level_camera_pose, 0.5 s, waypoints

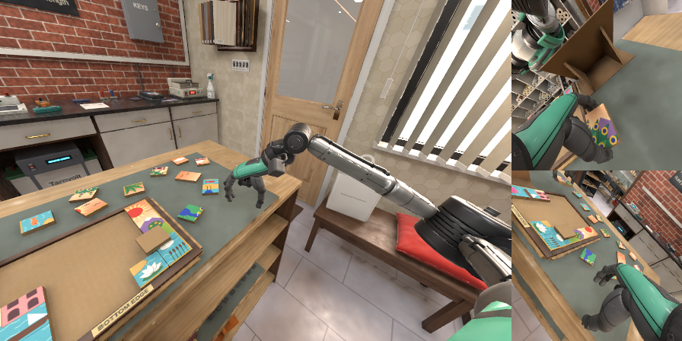R -8 314 359, -1 100 -1, -94 0 33, 66, tips 15 6 124, 24 87 125, 6 87 125, -10 40 66, -21 39 60. L -551 329 157, 0 100 0, -70 -1 71, 79, tips 15 -1 124, 24 -95 126, 6 -95 126, -10 -42 56, -22 -42 52. Base. Camera 404, 4 52 85, 100 -7 0
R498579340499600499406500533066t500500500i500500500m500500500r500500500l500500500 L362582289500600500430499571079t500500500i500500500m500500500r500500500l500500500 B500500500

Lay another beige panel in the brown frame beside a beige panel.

Rt499500500i500499500m500499500r500500499 L384568297499600500402499517065t500491501i500504501m500506500r500499500
